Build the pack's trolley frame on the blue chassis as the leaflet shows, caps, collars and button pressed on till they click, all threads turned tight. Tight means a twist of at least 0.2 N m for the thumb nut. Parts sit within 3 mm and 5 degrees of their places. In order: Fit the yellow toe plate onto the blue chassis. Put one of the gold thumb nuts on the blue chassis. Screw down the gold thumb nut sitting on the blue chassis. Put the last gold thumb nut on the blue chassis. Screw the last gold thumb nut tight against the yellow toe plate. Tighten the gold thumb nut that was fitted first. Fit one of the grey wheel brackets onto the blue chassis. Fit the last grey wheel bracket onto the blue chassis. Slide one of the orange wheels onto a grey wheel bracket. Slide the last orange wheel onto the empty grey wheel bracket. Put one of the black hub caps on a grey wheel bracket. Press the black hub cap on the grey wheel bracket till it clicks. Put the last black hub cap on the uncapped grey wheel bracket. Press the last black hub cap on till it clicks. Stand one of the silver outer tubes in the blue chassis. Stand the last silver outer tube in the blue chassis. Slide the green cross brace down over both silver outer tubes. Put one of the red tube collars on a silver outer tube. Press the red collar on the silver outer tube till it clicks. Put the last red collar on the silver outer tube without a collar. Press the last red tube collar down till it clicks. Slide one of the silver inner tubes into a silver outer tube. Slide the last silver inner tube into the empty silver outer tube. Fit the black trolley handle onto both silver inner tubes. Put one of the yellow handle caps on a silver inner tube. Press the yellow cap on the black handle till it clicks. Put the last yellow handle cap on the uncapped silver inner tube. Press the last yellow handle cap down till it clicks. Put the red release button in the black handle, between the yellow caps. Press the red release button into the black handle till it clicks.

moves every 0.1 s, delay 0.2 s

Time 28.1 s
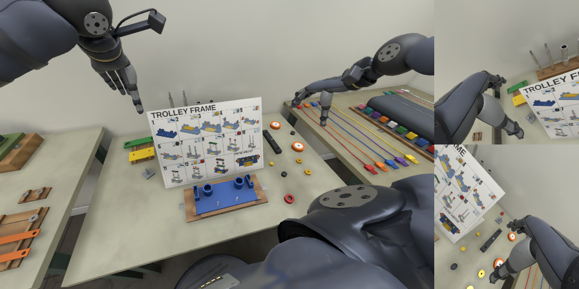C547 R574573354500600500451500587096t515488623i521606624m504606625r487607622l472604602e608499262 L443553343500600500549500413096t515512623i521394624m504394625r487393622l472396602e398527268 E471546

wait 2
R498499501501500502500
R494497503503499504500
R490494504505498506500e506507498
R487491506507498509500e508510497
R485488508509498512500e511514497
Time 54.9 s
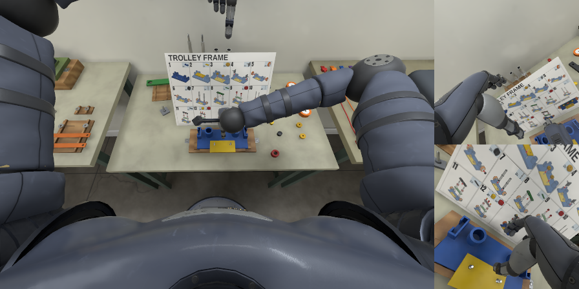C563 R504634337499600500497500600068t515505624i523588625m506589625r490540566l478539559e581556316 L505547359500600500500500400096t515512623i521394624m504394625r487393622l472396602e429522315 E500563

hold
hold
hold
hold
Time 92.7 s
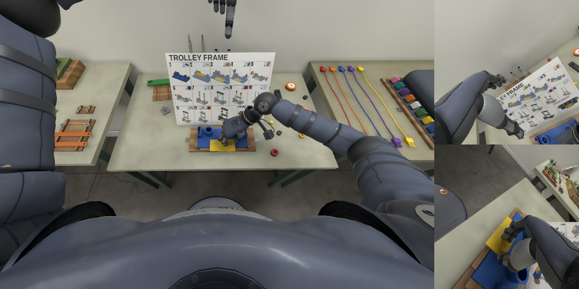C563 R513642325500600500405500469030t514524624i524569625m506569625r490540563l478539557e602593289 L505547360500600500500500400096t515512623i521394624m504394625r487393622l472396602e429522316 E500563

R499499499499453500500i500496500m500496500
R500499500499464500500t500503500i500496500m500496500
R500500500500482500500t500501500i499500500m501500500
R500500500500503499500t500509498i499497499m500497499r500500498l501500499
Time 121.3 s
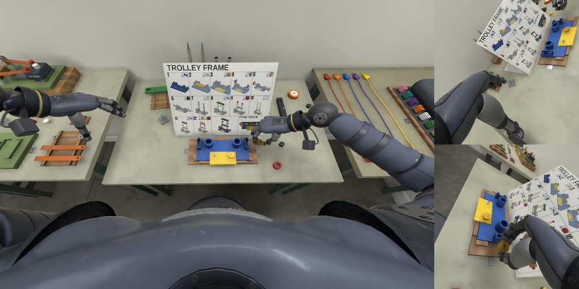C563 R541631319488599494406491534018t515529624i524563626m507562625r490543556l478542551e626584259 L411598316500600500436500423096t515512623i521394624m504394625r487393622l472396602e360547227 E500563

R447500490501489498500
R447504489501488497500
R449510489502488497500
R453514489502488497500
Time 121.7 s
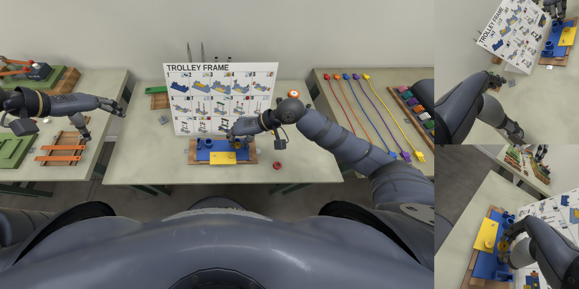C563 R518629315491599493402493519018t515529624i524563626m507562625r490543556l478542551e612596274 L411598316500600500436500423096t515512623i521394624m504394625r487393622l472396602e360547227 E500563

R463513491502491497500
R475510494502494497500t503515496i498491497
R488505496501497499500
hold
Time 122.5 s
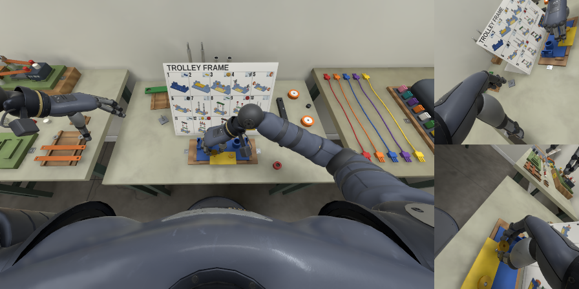C563 R496635310499600496400499499018t515529624i524563626m507562625r490543556l478542551e592604286 L411598316500600500436500423096t515512623i521394624m504394625r487393622l472396602e360547227 E500563

R501504501
hold
R500502500
R500503500
R500505500
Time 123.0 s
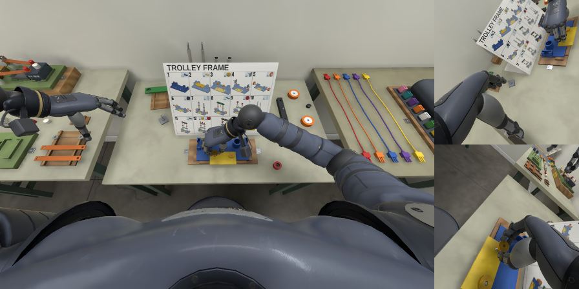C563 R496636310499600496400499499018t515529624i524563626m507562625r490543556l478542551e592605286 L411598316500600500436500423096t515512623i521394624m504394625r487393622l472396602e360547227 E500563

R500506500
R500506500
R500505500
R500505500
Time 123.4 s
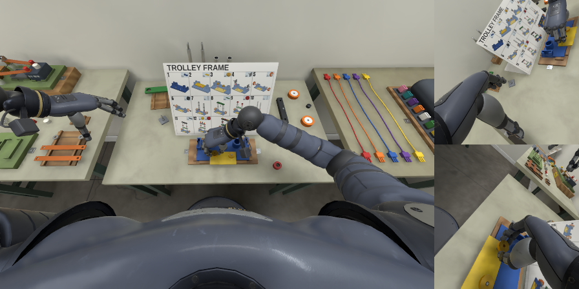C563 R496638310499600496400499499018t515529624i524563626m507562625r490543556l478542551e592605285 L411598316500600500436500423096t515512623i521394624m504394625r487393622l472396602e360547227 E500563

R501505500
R501505500
R500504500
hold
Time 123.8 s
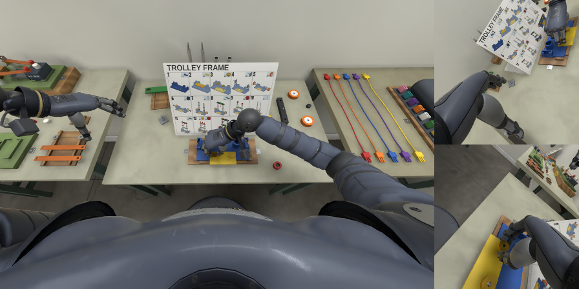C563 R496641310499600496400499499018t515529624i524563626m507562625r490543556l478542551e592606284 L411598316500600500436500423096t515512623i521394624m504394625r487393622l472396602e361547227 E500563

hold
R500501499502500499500t501513497i499492498m500496499
R500502498504501499500t500505499i499497499m500498499
R500502499503507499500t500501500i500499500m500499500
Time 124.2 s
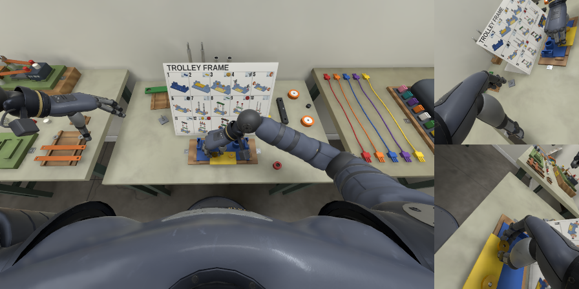C563 R496642310499600496400499499018t515529624i524563626m506562625r490543556l478542551e592606284 L411598316500600500436500423096t515512623i521394624m504394625r487393622l472396602e360547227 E500563

R501502499501515499500t500501500i500499500
R501503499500525499500i500499500m500499500
R501502499500534500500i500499500
R500501499500539500500
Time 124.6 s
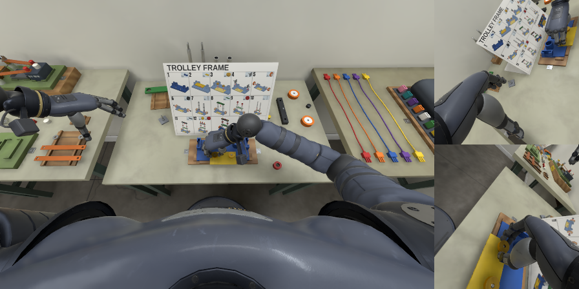C563 R496642310500600500400500510020t514528625i524564626m507562626r490543556l478542551e593607282 L411598316500600500436500423096t515512623i521394624m504394625r487393622l472396602e360547227 E500563

R500500500500538500500t502498499i500503499m500502499
R500500500501531500500t502495499i499508499m500507499r500498504l500499503
R500500500501520500500t502495499m499508499r500499503
R502500502500502499500t500497500i500504500m499508499r500498507l501498506
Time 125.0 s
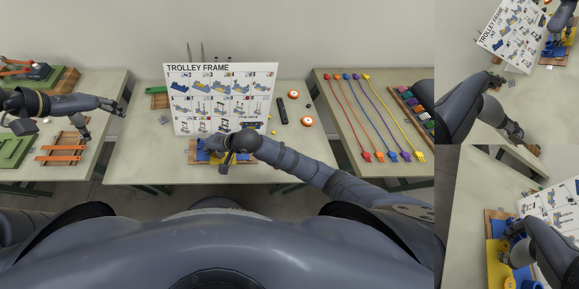C563 R496642310500600499419500558022t514527625i524564626m507564626r490543556l478542551e589616272 L411598316500600500436500423096t515512623i521394624m504394625r487393622l472396602e360547227 E500563

R502500504500484499500t499500500m498507500r500500504
R501501505500467500500i500499500r500500504l500500503
R500501503500454500500m498505501r500500502l500500502
R500499501499448500500m500500501r500500502l500500502
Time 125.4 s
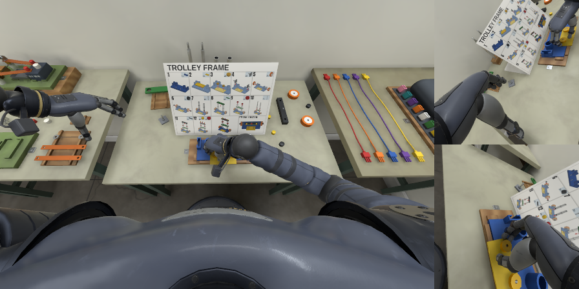C563 R496642309501600500422500562033t516523624i524571625m507570624r490541562l479539556e588617271 L411598316500600500436500423096t515512623i521394624m504394625r487393622l472396602e360547227 E500563

R501498501499447501500m501497500
R500498501499447501500m501496500r500499501e488480533
R499499501499447501500r500499501l501500501
R499499500499447501500
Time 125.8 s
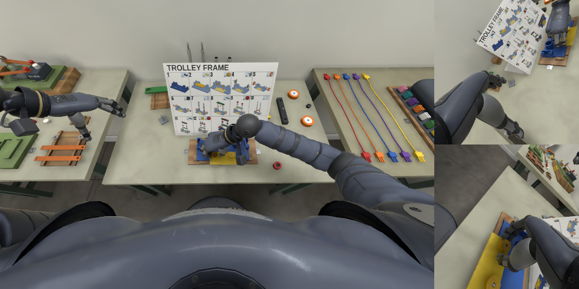C563 R496643310502600500400502494033t515523624i523570625m506573625r490541564l478539559e593604286 L411598316500600500436500423096t515512623i521394624m504394625r487393622l472396602e360547227 E500563

R500499500499447501500t500503500i500497500m500497500r500500501
R500499500500448500500t500504500i500496500m500496500r500500501
R500499500500450500500m500496500
R500499500500460500500t500503500i500496500m500496500
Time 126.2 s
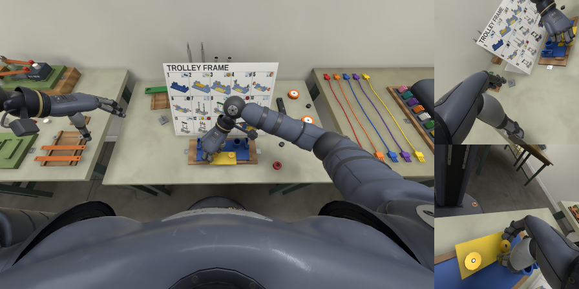C563 R496643310500600500434500425031t515524624i523570625m506570625r490540566l479539560e581599298 L411598316500600500436500423096t515512623i521394624m504394625r487393622l472396602e360547227 E500563

R499499500500474500500t500503500i500496500m500496500e480488513
R500500500500495500500t500503500
R501500501500516500500i500499500m500499500
R501500500500534500500t501512497i499494498m500495498r500500498l500500498
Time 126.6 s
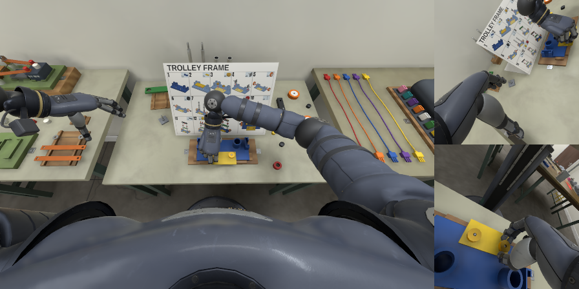C563 R496642310500600500487500401022t515527624i524565625m506564625r490540566l479539560e568593306 L411598316500600500436500423096t515512623i521394624m504394625r487393622l472396602e361547227 E500563

R501500500500546500500t503521493i498490497m500491496r500500497e537510482
R501500500500552500500t504523491i498489496m499490495l501500497
R500500500500554500500t504524491i498487496m499488495r500500497
R500500499500553500500t504523492r500500497l501500497
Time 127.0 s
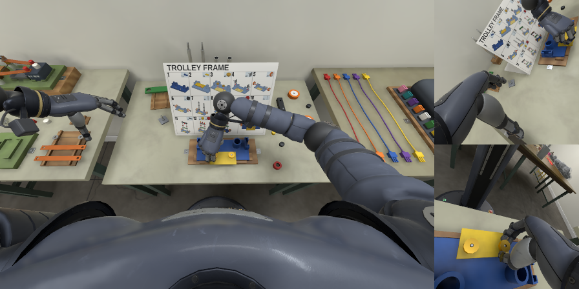C563 R496642310500600501447501415019t514530624i523564625m506563625r490540564l479539558e578596302 L411598316500600500436500423096t515512623i521394624m504394625r487393622l472396602e361547227 E500563

R500500499500553501500t504522492m500489496
R500500499500553501500t504522492m500490496r500500497l500500498
R500500499501553500500t504521493i499489497m500491497l500500498
R500500499501553500500t504520494m500492497r500501497l500500498e497528466
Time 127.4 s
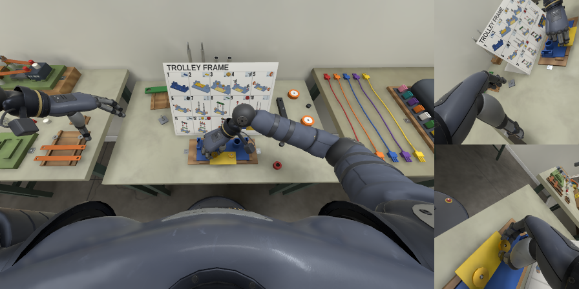C563 R496642310501600500405501469017t514531624i523564625m506562624r490540561l479539556e592600290 L411597316500600500436500423096t515512623i521394624m504394625r487393622l472396602e360547227 E500563

R500500500500551500500t503514496i499492498m500494498r500500498
R500500500500541500500t501505499i499497499m500498499r500500501l500500501
R500500500501527500500t500499500i499501500m500501500
R500500501501506500500t501498500i500502500m499502500
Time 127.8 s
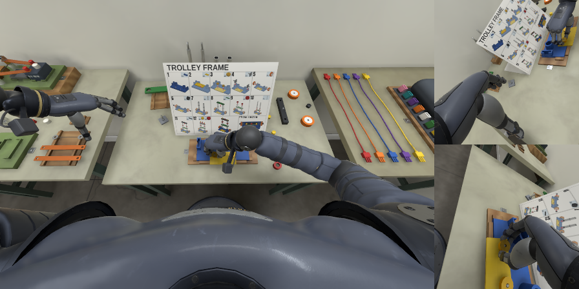C563 R496642310500600499411501545018t514530624i524563625m506562625r491541558l479540553e592611277 L411597316500600500436500423096t515512623i521394624m504394625r487393622l472396602e360547227 E500563

R500501501500485499500t502497500i500504500m499503499
R500501502499466499500t501497500i500504500m499504499
R500501501499453499500
R500500501499448500500t500498500m500503500r500500501
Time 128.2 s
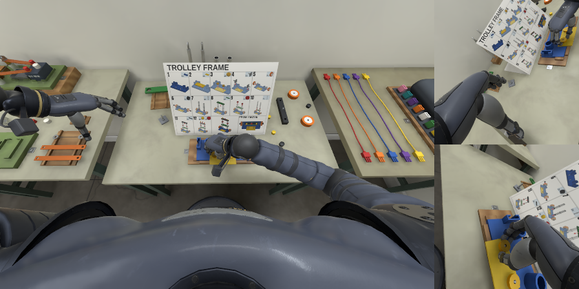C563 R496642310500600501422500563023t514528624i524566625m506564625r491540560l479540554e591613274 L411597316500600500436500423096t515512623i521394624m504394625r487393622l472396602e360547227 E500563

R500499501499447501500t501498500r500500502l500500502
R500498501499447501500m500502501r500499503l500500503e487480531
R500498500500447501500r500500502
R499499500500447501500r500500502
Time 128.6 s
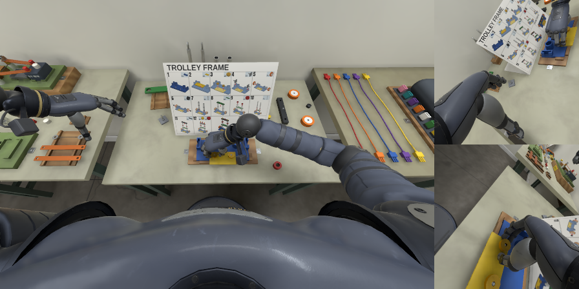C563 R496643310501600500400501495029t514525624i523569625m506568624r491540561l479540555e594600289 L411597316500600500436500423096t515512623i521394624m504394625r487393622l472396602e360547227 E500563

R499499500499447501500t500503500i500496500m500496500r499501503l500500503
R499499500499447500500t500504501i500495500m500495500
R499499500500449500500i500495500m500495500
R500499500500460500500t500504500i500496500m500496500r500500501
